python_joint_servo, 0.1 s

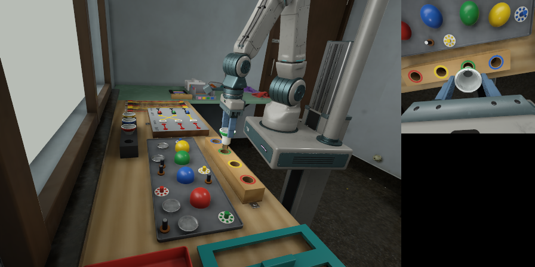R joints -27 8 2 140 -1 32 25, 328 146 135, 0 -1 -100, 9 -100 1, 57. Torso joints 497. Camera 525 828 408, -13 -91 -39, -99 11 8
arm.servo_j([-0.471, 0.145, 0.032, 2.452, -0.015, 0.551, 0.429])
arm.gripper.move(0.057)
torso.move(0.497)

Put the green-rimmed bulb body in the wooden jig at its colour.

arm.servo_j([-0.470, 0.175, 0.031, 2.457, -0.018, 0.516, 0.428])
arm.gripper.move(0.052)
